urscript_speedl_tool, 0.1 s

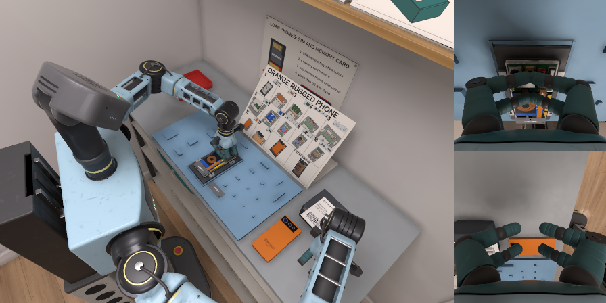R 259 788 248, 0 100 0, -79 0 -61, 22, tips 19 -19 109, 19 19 109, -19 19 109, -19 -20 109. L -9 870 683, -6 100 -5, 62 0 -79, 0, tips 19 5 107, 19 -6 107, -19 -6 109, -19 6 109. Base. Camera 900, 0 78 63, 100 -1 0

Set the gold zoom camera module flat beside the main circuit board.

speedl(in_tool([0.000, 0.000, 0.000, 0.00, 0.00, 0.00]), a=5) # right
rq_move(204) # right
set_thumb([0.000, 0.000, 0.000]) # right
set_index([0.000, 0.000, 0.000]) # right
set_middle([0.000, 0.000, 0.000]) # right
set_ring([0.000, 0.000, 0.000]) # right
speedl(in_tool([0.008, -0.002, -0.041, 0.00, 0.00, 0.00]), a=5) # left
rq_move(255) # left
set_thumb([0.000, 0.000, 0.000]) # left
set_index([0.000, 0.000, 0.000]) # left
set_middle([0.000, 0.000, 0.000]) # left
set_ring([0.000, 0.000, 0.000]) # left
set_base([0.000, 0.000, 0.00])
